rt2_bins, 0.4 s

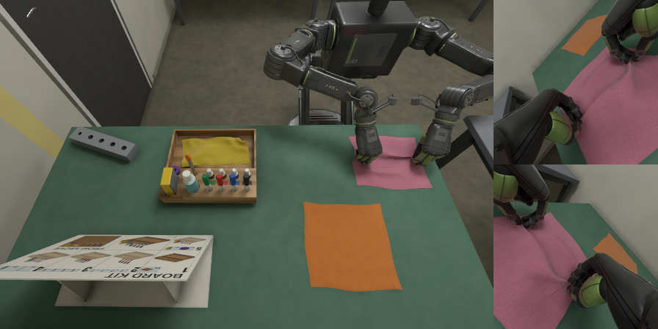R 531 -79 15, 0 0 -100, 95 31 0, 0, tips 19 38 123, 24 54 125, 6 47 125, -10 43 56, -22 41 51. L 531 107 13, 1 -1 -100, -95 31 -1, 1, tips 17 -43 120, 23 -59 124, 6 -59 122, -9 -40 59, -21 -40 53. Base. Camera 1000 -475 760, -51 -2 -86, 0 100 -2

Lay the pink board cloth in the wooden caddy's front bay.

0 128 128 128 128 128 128 255 128 128 128 128 128 128 128 128 128 128 128 128 128 128 128 128 128 130 128 128 128 229 127 132 129 129 126 129 128 126 129 127 127 126 128 127 127 128 128 128
